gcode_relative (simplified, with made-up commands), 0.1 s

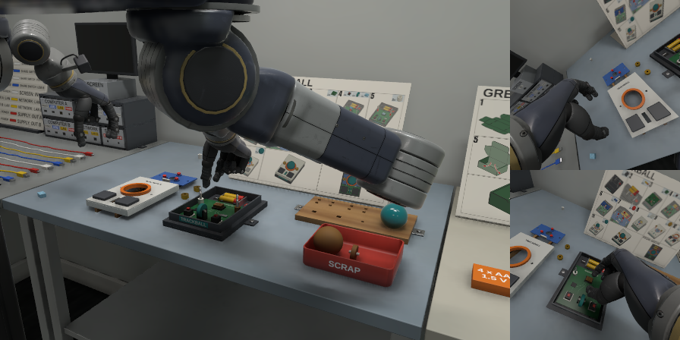R 395 -9 93, -1 34 -94, 100 1 0, 11, tips 15 28 124, 15 65 125, 7 43 74, -10 40 66, -21 39 59. L 368 285 152, 0 0 -100, -100 0 0, 69, tips 15 -5 124, 24 -88 126, 6 -89 126, -10 -40 66, -21 -39 60. Base. Camera -270 -466 382, 83 45 -32, 48 -88 0

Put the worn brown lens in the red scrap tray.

T1 G91 G1 X5.7 Y0.9 Z-0.1 A-3.8 B-0.1 C0.0 S11.7
T2 G91 G1 X0.0 Y0.0 Z0.0 A0.0 B0.0 C0.0 S68.9
